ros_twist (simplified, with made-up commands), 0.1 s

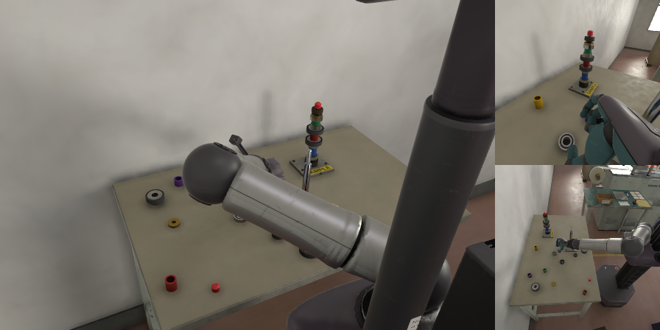R 672 7 859, 54 10 -84, 30 -95 8, 33, tips 16 14 109, 16 80 110, 6 44 74, -10 40 66, -21 39 60. Camera -259 401 1605, 77 -29 -57, -35 -94 1

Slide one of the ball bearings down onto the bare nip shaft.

twist: {linear: {x: 0.084, y: 0.005, z: -0.120}, angular: {x: 0.17, y: 0.12, z: 0.39}}
gripper: {position: 0.033}
thumb: {thumb_x: 0.000, thumb_y: 0.000, thumb_z: 0.000}
index: {index_x: 0.000, index_y: 0.000, index_z: 0.000}
middle: {middle_x: 0.000, middle_y: 0.000, middle_z: 0.000}
ring: {ring_x: 0.000, ring_y: 0.000, ring_z: 0.000}
little: {little_x: 0.000, little_y: 0.000, little_z: 0.000}
